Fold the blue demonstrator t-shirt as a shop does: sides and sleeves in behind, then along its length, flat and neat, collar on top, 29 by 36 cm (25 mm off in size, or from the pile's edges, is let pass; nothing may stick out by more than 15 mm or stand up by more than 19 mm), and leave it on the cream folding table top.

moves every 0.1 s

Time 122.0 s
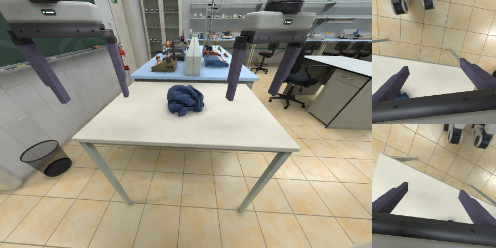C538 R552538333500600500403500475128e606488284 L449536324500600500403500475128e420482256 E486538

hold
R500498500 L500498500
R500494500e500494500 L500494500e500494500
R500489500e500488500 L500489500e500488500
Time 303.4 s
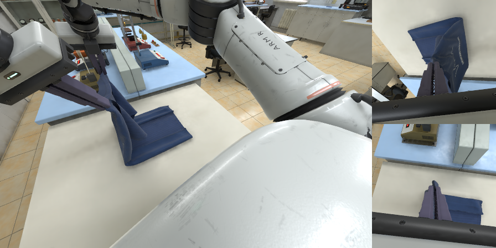C548 R421557371465587536584512552005e517507329 L452552315517586548411534470004e399508222 E460548

R480500487500496500500 L487500491500496500500 B500500482
R482500488500497500500 L489500491500497500500 B500500484
R483500488500497500500 L489500492499497500500 B500500485
R483500488500496500500 L489500492500497500500 B500500486
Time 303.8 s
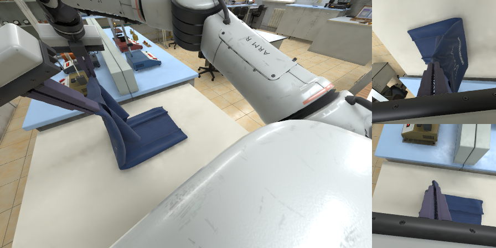C548 R413557366464587534582512556005e509509324 L447552311514586549413534465004e397507217 E460548

R484499489500497501500 L490500493500497500500 B500500487
R486500490500497501500 L491499493500497500500 B500500489
R487500491500497500500 L492500493500497500500 B500500490
R488500491 L493500494500498500500 B500500491
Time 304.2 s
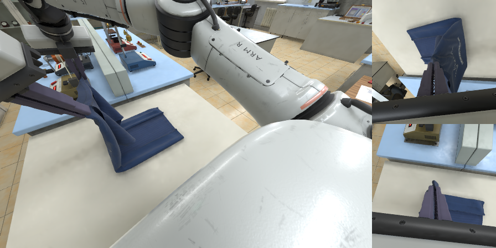C548 R407557361462587532579512560005e504510320 L443552308512586550415534461004e395507213 E460548

R490500492501498500500 L494500495500498499500 B500500492
R491500493 L495500495 B500500494
R492500494500498500500 L496500496500499500500 B500500495
R493500495 L496500497500498500500 B500500497
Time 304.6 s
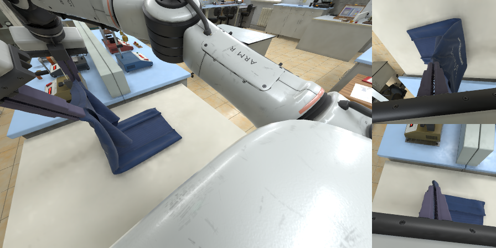C548 R403557358461587531577512562005e500511316 L441552306511586550416535459004e394508210 E460548

R495499496 L497500497 B500500498
R497499497500499500500 L498500497
R497500498 L498499498
R497501498
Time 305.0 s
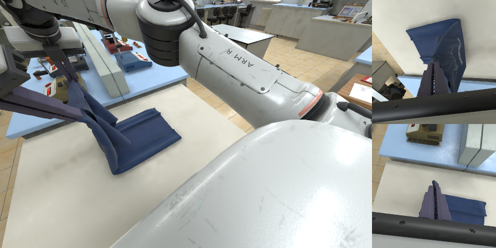C548 R401557357461587531577512563005e498512314 L439552305511586550416535458004e393508209 E460548

L499500500500499500500
hold
hold
R500500500 E501500
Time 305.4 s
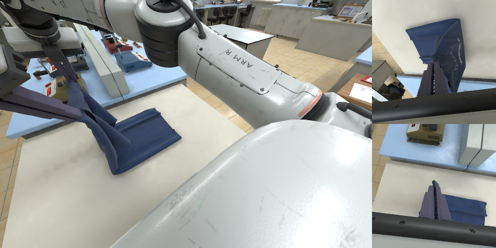C548 R401557357461587531577512563005e498512314 L439552305510586550416535458004e393508209 E460548

E518500
E548500
E581500
E605500
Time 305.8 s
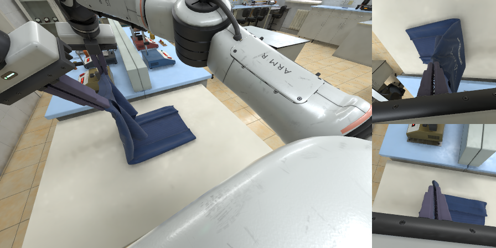C548 R431557377469587539589512544005e516512314 L457552318521586547409535477004e391508235 E473548

E611500
E597500
E566500
hold
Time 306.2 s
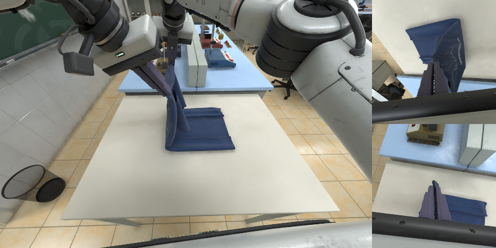C548 R492557395486587548599512507005e547512304 L494552330537586535407535513004e401508278 E495548

hold
hold
hold
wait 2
R506504500500499501500 L506504500500500501500
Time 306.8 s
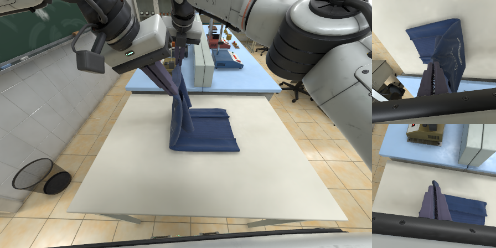C548 R497557395487587548599512504005e549512303 L497552331538586534408535516004e402508281 E497548

R512508500 L512509499499500501500
R515510500499499502500 L516512499499500502500
R513510500498498502500 L515511500499500502500
R513510499 L514511500499500502500
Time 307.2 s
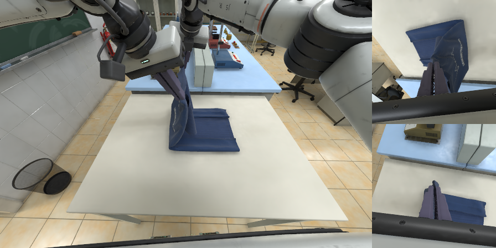C548 R502561395485587547599514506005e558512304 L502556330536587533407532515004e408508285 E497548

R513510499499498501500 L514511499499499501500
R513510500499498502500 L514511499499499501500
R513510500 L514511499499500502500
R514510500500499501500 L514511499499500502500
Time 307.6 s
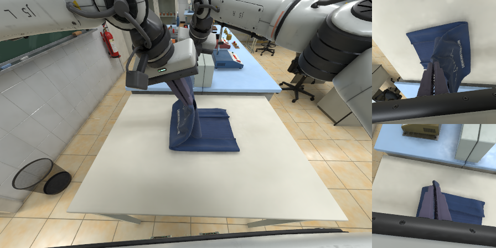C548 R508565395482587545598516508005e566514305 L509561330533589531406530514004e414508289 E497548

R514510500499499502500 L514511499499500502500
R513511499499499502500 L514512499
R512512499499498501500 L514512500499500501500
R513512500 L514512500
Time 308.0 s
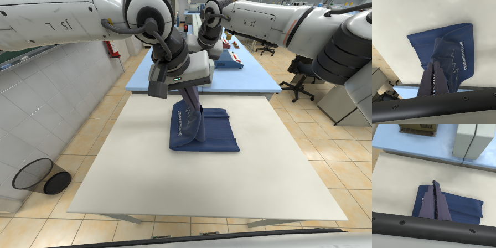C548 R514570395479587544598518510005e574516306 L515567330531590530405528513004e421509292 E497548

R513512500499499501500 L514512499
R513513500498499501500 L513513499500501501500
R512512500498499501500 L513513500
R513512500499499501500 L514512500
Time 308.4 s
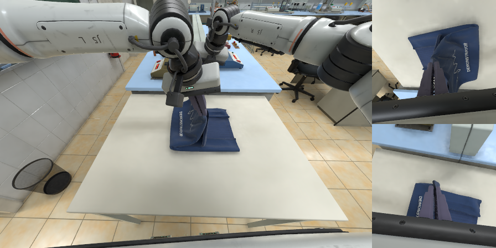C548 R519576395478588542597520511005e579519306 L521572330530591529405527514004e427510295 E497548

R513513499499499501500 L514512500500500500500
R513513499499499501500 L514513499499501501500e516502504
R512512500499498501500 L514513499
R512512500 L513512500
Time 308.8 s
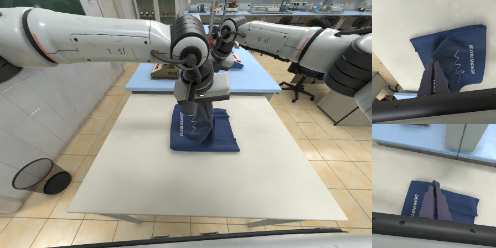C548 R525581395475588540597521512005e584522305 L527578330529591528405526515004e434512296 E497548

R512513499499499501500 L513513499500500501500
R513513499499499501500 L513513500
R512512500499499501500 L513512500
R507508500 L508508500500501500500
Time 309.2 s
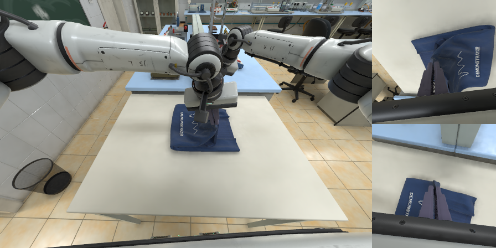C548 R530587394474588538596523513005e588526305 L533584330528592528404525514004e440514298 E497548

hold
hold
hold
hold
hold
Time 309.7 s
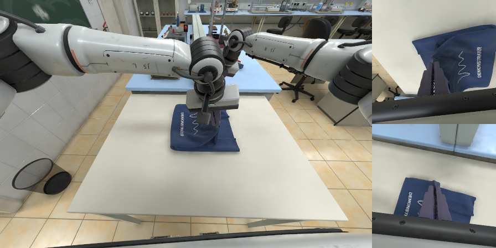C548 R531587394474588538596523513005e588526305 L533584330528592528404525515004e441515298 E497548

hold
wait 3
Le499508502
Le499521505
Le498525505
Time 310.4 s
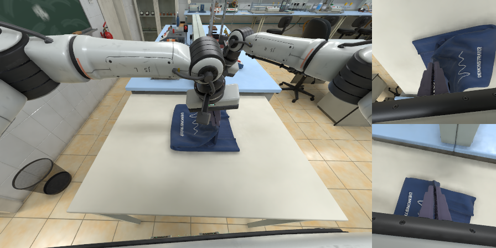C548 R531588394474588538596523513005e588526305 L533584330528592528404525515004e440519299 E497548

L500500500e499525504
R504504500500499501500 L504504499e503523503
R510510500499499501500 L511511499e509516502
R515516500499499502500 L516516500500501500500e515513502
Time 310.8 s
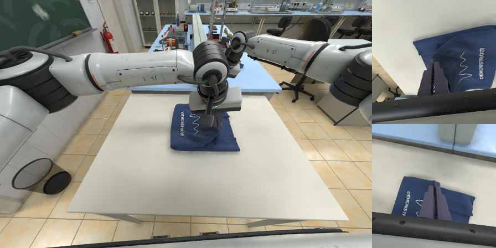C548 R533589394473589538596524514005e590527304 L535586330528592528404525515004e442528301 E497548

R516516500499498502500 L517517500500501499500e513509501
R515516499 L516518499500501499500e513509501
R515517499500499501500 L515517499500501499500
R515515500500498501500 L516516499500501499500
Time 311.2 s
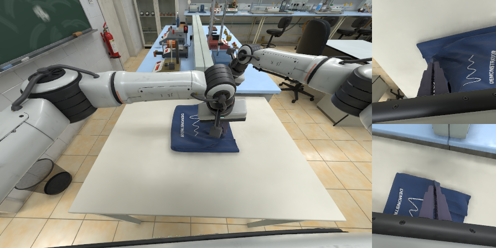C548 R541600394470588536595526516005e594532303 L543597329530592527405526517004e448534301 E497548

R515517499499498502500 L516518499500501499500
R514515500 L516516500500502499500
R514514500500499501500 L516516500
R515514499500498501500 L515515499500501499500
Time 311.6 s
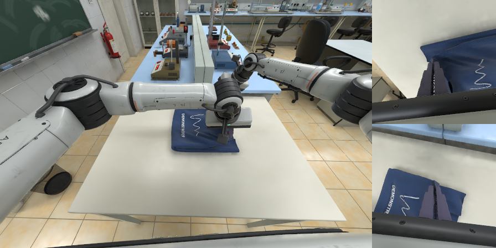C548 R546605394467588535594528518005e597537302 L550603329531591526405527518004e455539301 E497548

R515513500 L515515499500501498500
R514513500499499501500 L515515499500501498500
R514513500 L515514500500501497500
R514513500500499501500 L514514499500501497500
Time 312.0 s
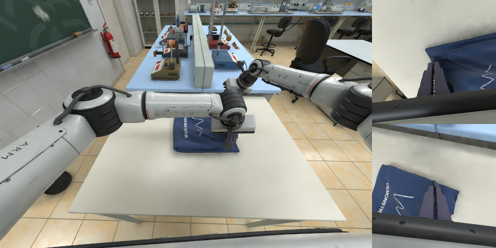C548 R552611394466588533594529519005e599541301 L556610329534591525406529520004e460543299 E497548

R513512500500499501500 L514513499500502498500
R513511500499499501500 L514513499500502498500
R513510500 L514512499500501498500
R510509500 L512510499501501498500
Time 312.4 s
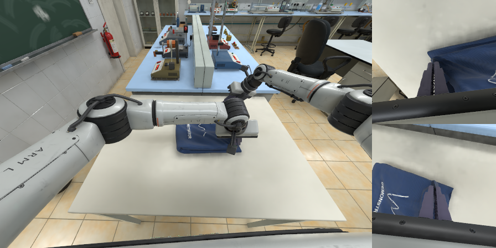C548 R558616394464587532593531520005e600544300 L562616329537590525408532522004e464547298 E497548

R509507500 L510508499
R508505500 L508506500
R507505499 L507505500
R506505499 L507505500
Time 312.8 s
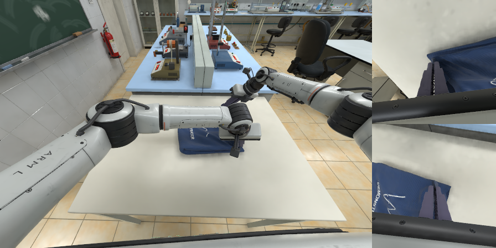C548 R562619394464587532593531520005e601546300 L566619329538589525408533523004e468549297 E497548

R506504500 L507505499
R505503500 L505503499
R502501500 L502501500
hold
hold
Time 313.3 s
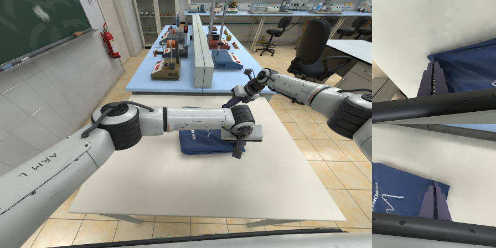C548 R564620394464587532593531520005e601546299 L568620329538589525408533523004e470550296 E497548

hold
hold
R492494500 L492494500499499500500
R485489500 L483489500499499501500
R482486501501501499500 L478486501500499502500
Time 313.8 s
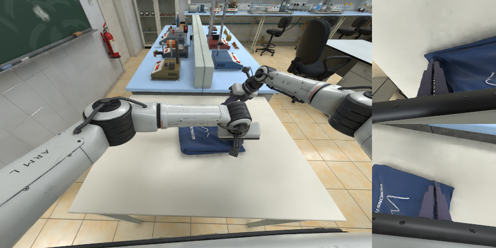C548 R559617394464587533593531520005e601545300 L563617329537590525408532521004e466548297 E497548

R481486500 L479486500500499503500
R482485500 L479485500499499503500
R482485500500500500500 L479485500499499502500
R480484501500501499500 L478485501500499502500
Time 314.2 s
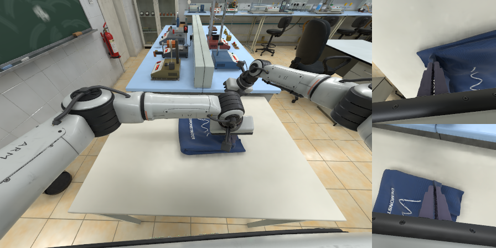C548 R551610394465588534594530519005e599541301 L554610329533591525406529520004e459543300 E497548

R479484500 L478484500500499502500
R480481500501501498500 L478481500500499501500
R478478500502502498500 L477479501500499501500
R476475501502502498500 L476476501500499500500
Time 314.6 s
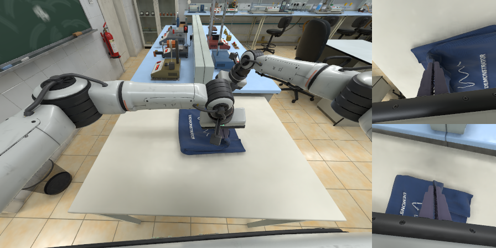C548 R542601394469588536595527517005e596536302 L544601329532591526406528518004e449538301 E497548

R477475501502502498500 L475475501501499500500
R476474501502502499500 L475475500501499500500
R476474500502503498500 L475474500501498500500
R476474500502502498500 L475475501
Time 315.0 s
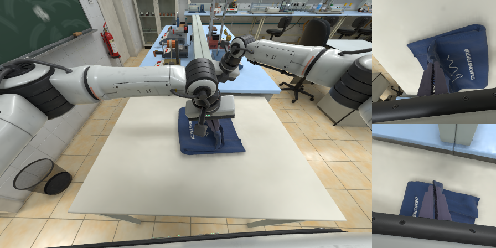C548 R531590394473588540596523514005e591529304 L533590329532590529405528517004e438532301 E497548

R476474501502502498500 L475475501500499500500
R476475501502502498500 L475475501501499500500
R476477500502502498500 L475476500501499499500
R475478500502502498500 L474478500
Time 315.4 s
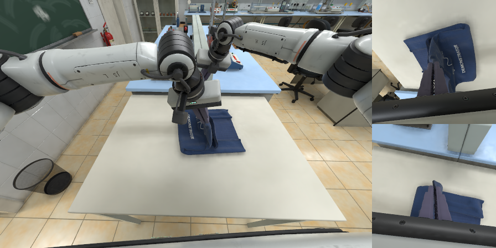C548 R521579394477587543597520512005e583522305 L522579329532590531405529516004e427527298 E497548

R474480501501502498500 L474480501500500499500
R474482501501503498500 L473481501501500498500
R474483501502502498500 L473482501501500498500
R474483501502502498500 L473482500501499498500
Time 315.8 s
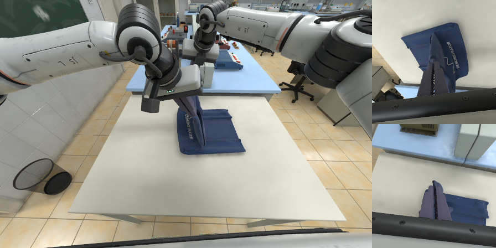C548 R509572394481587545598516509005e572518306 L510571330535588532406531516004e415525294 E497548

R474483501501502498500 L473482501501499498500
R474482500501502498500 L473482501
R474483500502502498500 L473483501500500498500
R474484501502502498500 L473483501501500498500
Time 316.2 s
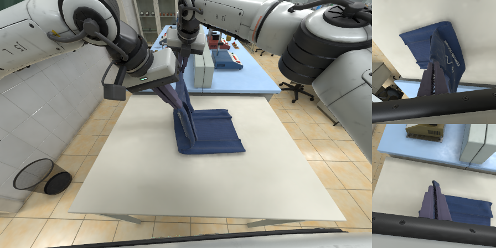C548 R498564394485587547599514506005e557515305 L498563330537587533407534515004e404524288 E497548

R475485501502502498500 L474485500501500498500
R484491501 L484490500
hold
hold
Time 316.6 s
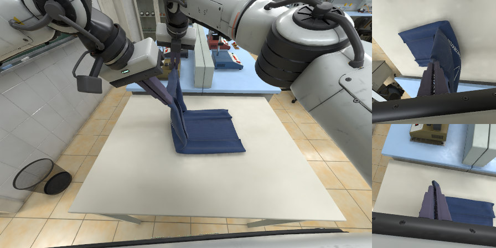C548 R492561395487586549599512505005e545515303 L492560330538586534408535516004e398524283 E497548

hold
hold
hold
R501500500
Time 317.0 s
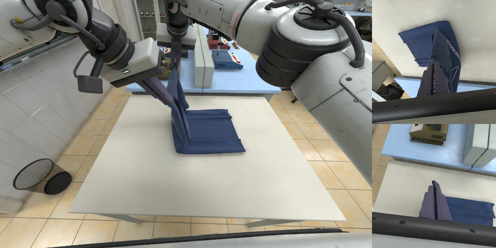C548 R492561395487586549599512505005e546515303 L492560330538586534408535516004e399523284 E497548

R502500500500501500500 L501500500 B500500501
R502499500 L501500500 B500500503
R502499500 L501500500500501500500 B500500504
R504500500 L502500500 B500500505
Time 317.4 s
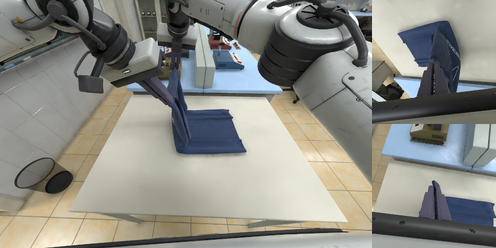C548 R493561395487586549599512504005e547515303 L492560330538586534408535516004e399524284 E497548

R506500501500501500500 L504500500500501500500 B500500506
R507500501 L505500501 B500500508
R508500500499501500500 L505500501500501500500 B500500510
R509500500500502500500 L506499501500502500500 B500500511
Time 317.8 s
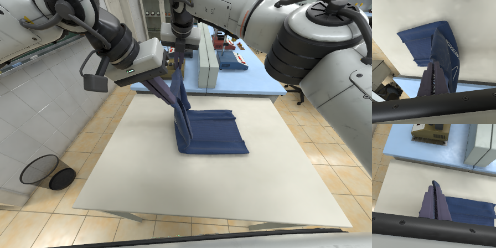C548 R497561395488587548599512503005e550514303 L495560330539586533408535518004e401523285 E497548

R511500500500502500500 L508499500500502500500 B500500512
R514500501500502500500 L509500500500502500500 B500500513
R516500501500503500500 L510500501500502500500 B500500514
R517500500500503500500 L511500501500503499500 B500500516
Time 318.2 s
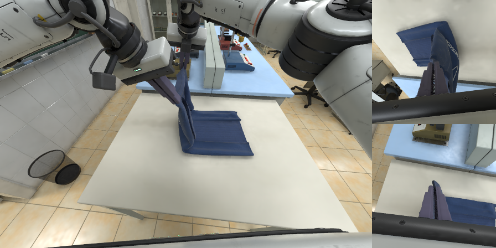C548 R503561395490587549599512499005e556513304 L499560331540586532409535521004e404523288 E497548

R518500500500503500500 L512500500500503499500 B500500517
R519499500500503500500 L512500500500503500500 B500500518
R521499500500503499500 L513500500501503500500 B500500518
R524500499499504499500 L514500500501504500500 B500500519
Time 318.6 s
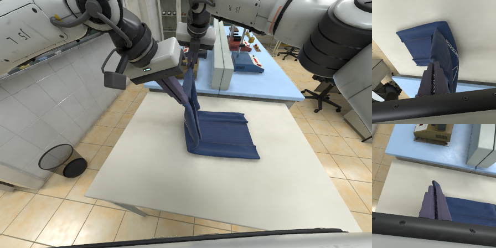C548 R512561395493587550599512494005e564512304 L505560331542586530410535526004e407523290 E497548

R524501499499504500500 L516500500500504500500 B500500520
R524500499500504500500e520494497 L516500500500504500500 B500500522
R526500498500504500500 L516500500500504500500 B500500522
R527499497500504500500 L517499499500504500500 B500500522
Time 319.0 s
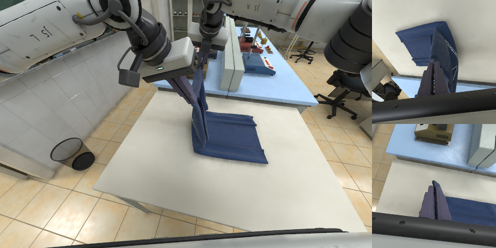C548 R523561395495587550599512488005e573510303 L512560331543586527411535531004e413523293 E497548

R528500497500504500500 L518500499500504500500 B500500523
R529500497500505500500 L519500499500505499500 B500500524
R529500496500505500500 L519500498500505499500 B500500524
R529500495500505500500 L519499498500505500500 B500500524
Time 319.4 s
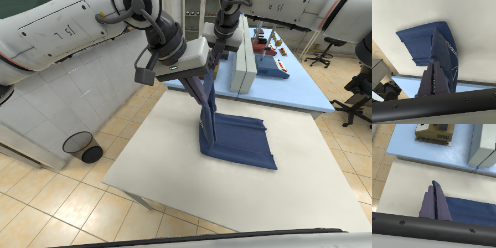C548 R536561393499587550597512481005e584508301 L520560330545586524414535537004e420523296 E497548

R530500494500505500500 L520500497500505500500 B500500524
R530500494499505500500 L520500497500505500500 B500500524
R530500494499505499500 L519500497500505500500 B500500524
R530500493500505499500 L519500496500505500500 B500500524
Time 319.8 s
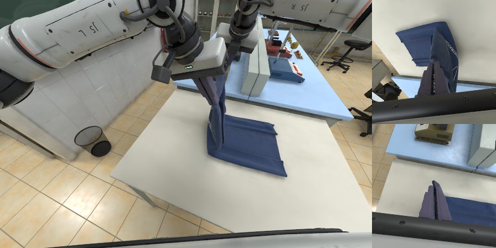C548 R547561391502587550596512474005e592508299 L528560329546586521417535543004e427523297 E497548

R530500492500505500500 L519500496501505499500 B500500524
R530500491500505500500 L519499496500504499500 B500500524
R529500491500504500500 L519500495500504500500 B500500524
R529500491500505500500e519497488 L519500495500505500500 B500500524
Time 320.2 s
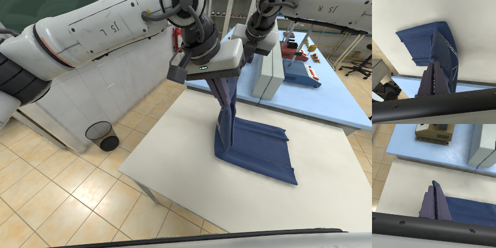C548 R562561387506587550594512467005e603508293 L537560327548586517420535550004e434523300 E497548

R529500490500505500500 L519500494500505500500 B500500523
R528500490500505500500 L518500494500505500500 B500500522
R528500490499505500500 L518500494500505500500 B500500521
R528500489499505499500 L518499494500505500500 B500500521
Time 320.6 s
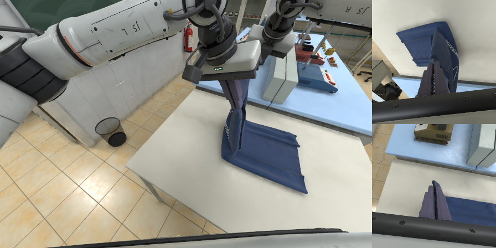C548 R574561382510587549591512460005e611508288 L545560325549586513424535556004e442522300 E497548

R526500489500504499500 L517499494500504499500 B500500520
R524499489500504500500 L516500494500504499500 B500500520
R523500489500504500500 L515500493500504500500 B500500519
R522500490500504500500 L514500494500504500500 B500500517
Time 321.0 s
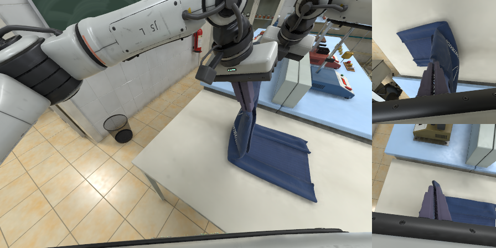C548 R585561378513587548588512454005e618509283 L552560322550586510428535560004e448522300 E497548

R522500490500504500500 L514500494500504500500 B500500516
R520500489500504500500 L514500494500503500500 B500500515
R519500490500504500500 L513499494501503500500 B500500514
R517500491499503500500 L511499494501503500500 B500500513
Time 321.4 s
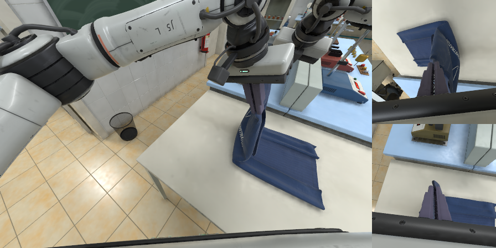C548 R594561373516587548585513449005e623510278 L558560319550586508431534564004e453522300 E497548

R516500491499503499500e507499490 L510500495500503499500 B500500512
R514500492500503499500 L509500495499503499500 B500500511
R512499493500503500500 L508500495500502500500 B500500509
R512500493500502500500 L508500495500502500500 B500500508
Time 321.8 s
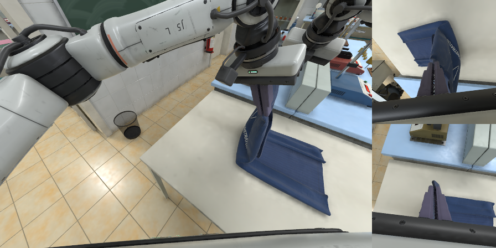C548 R600561370518587546583512446005e626510274 L562560317551586506434535567004e457522299 E497548

R511500493500502500500 L508500496500502500500 B500500506
R509500494 L506500497500502500500 B500500505
R507500496500501500500 L504500497 B500500503
R506500497500501500500 L503500498500501500500 B500500502
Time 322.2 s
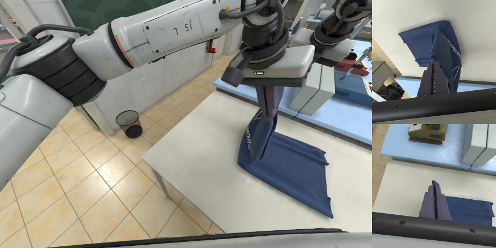C548 R604561367519587546582512444005e628512272 L565560316551586504436535568004e459522299 E497548

R504500497500501500500 L503500499
R503500498 L502499499
R502500499 L501499499
R502500499 L501500499500501500500
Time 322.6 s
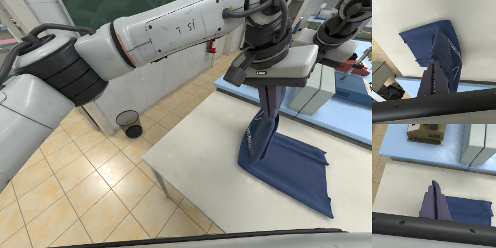C548 R605561367519587546582512444005e629512271 L565559315551586504436535569004e460522299 E497548

hold
hold
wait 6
R499501501 L499501501
R492506506500499501500 L492506506499499501500
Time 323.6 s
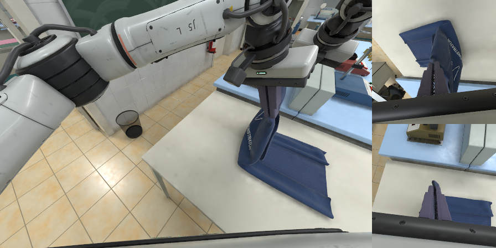C548 R605561367519587546582512444005e629512271 L565560315551586504436535569004e460522299 E497548

R485511511500499502500 L485511511498498502500
R482514514501499502500 L482514514498498502500
R481514515501499502500 L482515514498498502500
R482513514501498502500 L482515514498498502500
